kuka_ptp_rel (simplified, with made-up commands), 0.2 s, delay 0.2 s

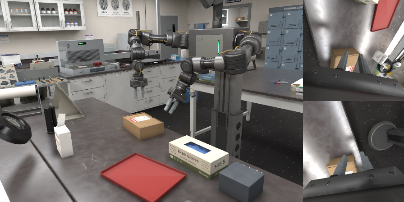R joints 101 36 -121 105 -64 3 76, 505 -281 163, -1 0 -100, -99 15 1, 40. L joints 79 23 -92 105 -68 -43 66, 587 92 171, 56 -16 -81, 82 -8 57, 30. Torso joints 939. Base. Camera 1432 990 582, -60 -75 -28, -77 64 -4

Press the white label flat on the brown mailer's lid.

R: PTP_REL {A1 4.87, A2 1.85, A3 2.40, A4 6.68, A5 -3.78, A6 2.56, A7 4.55}
L: PTP_REL {A1 0.07, A2 0.02, A3 0.00, A4 0.33, A5 -0.26, A6 -0.11, A7 0.39}
